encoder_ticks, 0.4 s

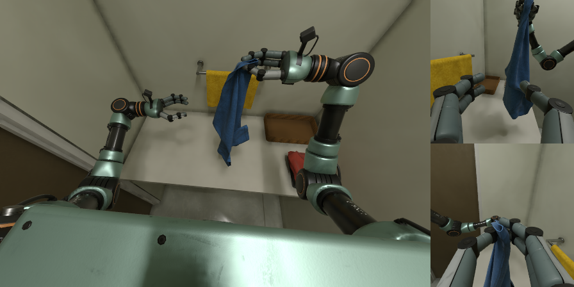R joints 36 10 111 92 -85 51, 509 -44 585, 12 99 -5, 99 -12 10, 0, tips 0 -6 146, 12 3 147, -12 6 148. L joints 21 25 82 113 -85 14, 550 174 380, 14 -99 0, -99 -14 0, 60, tips 0 39 145, 12 -38 147, -12 -38 147. Torso joints 842. Base. Head 5 57. Camera 124 7 790, 54 5 -84, 9 -100 0
2452,2158,3314,3090,1082,2630,0,0,-6,146,12,3,147,-12,6,148,2288,2335,2985,3332,1077,2210,60,0,39,145,12,-38,147,-12,-38,147,842,0,0,2048,2105,2696

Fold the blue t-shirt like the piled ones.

2452,2158,3314,3090,1082,2631,0,0,25,126,12,-21,133,-12,-21,133,2288,2335,2985,3332,1077,2210,60,0,39,145,12,-39,147,-12,-38,146,842,0,0,2048,2105,2696
